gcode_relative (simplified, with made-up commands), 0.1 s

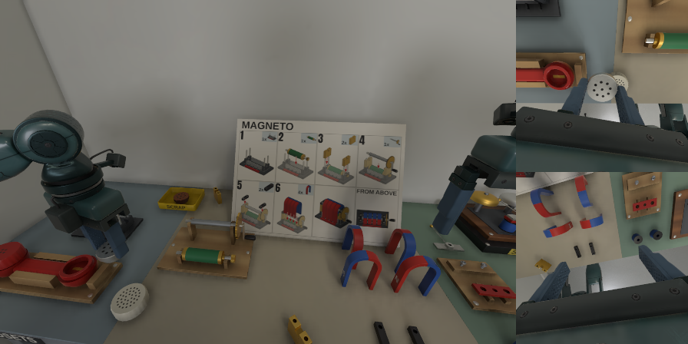R 366 -276 1030, 0 0 -100, 0 -100 0, 110. L 354 312 929, 1 -1 -100, -22 -98 1, 45. Base. Camera 120 11 1232, 87 10 -49, 12 -99 0

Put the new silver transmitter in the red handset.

T2 G91 G1 X-1.9 Y20.8 Z-1.6 A0.1 B0.0 C3.3 S35.1
